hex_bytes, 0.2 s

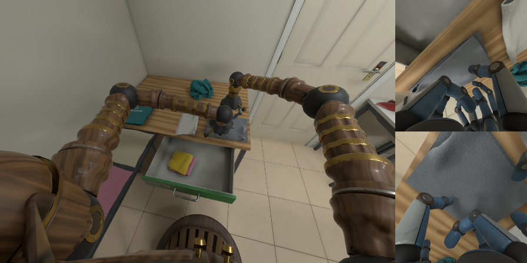R 219 651 699, 0 100 0, -97 0 23, 54, tips 0 -37 178, -26 0 114, 0 37 179, -140 0 161. L 144 630 576, 11 85 51, -99 5 13, 55, tips 0 37 179, -22 0 118, 0 -37 179, -58 0 179. Base. Head 11 49. Camera 1485, 0 76 65, 100 0 0

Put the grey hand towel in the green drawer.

8057FF81D800800800B868008008008008008008008008008008008008467378898087D0890B808008008007EA8007E2800800800800800800800800800800800
